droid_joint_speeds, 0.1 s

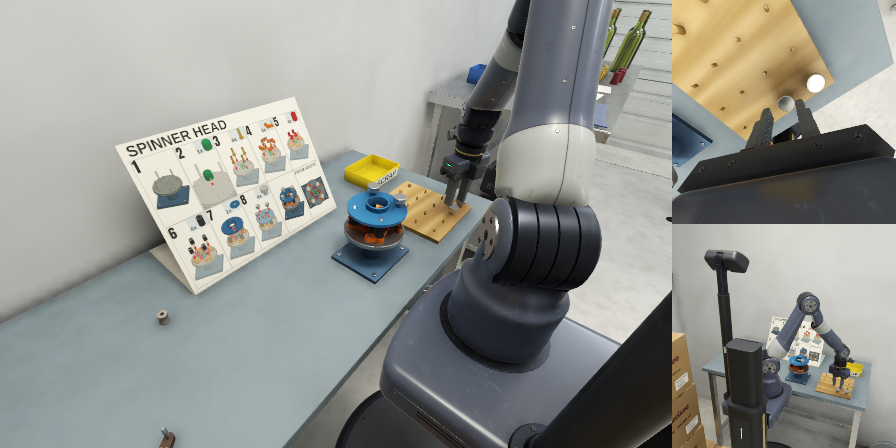R joints 58 37 101 0 42 -38, 273 -338 863, 0 0 -100, -35 -94 0, 34. Torso joints 492. Base. Camera 43 424 1314, 51 -62 -60, -76 -65 3

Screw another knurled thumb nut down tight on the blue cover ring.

[0.00, 0.00, 0.00, 0.00, 0.00, 0.00, 0.69, 0.000, 0.000, 0.000, 0.00]
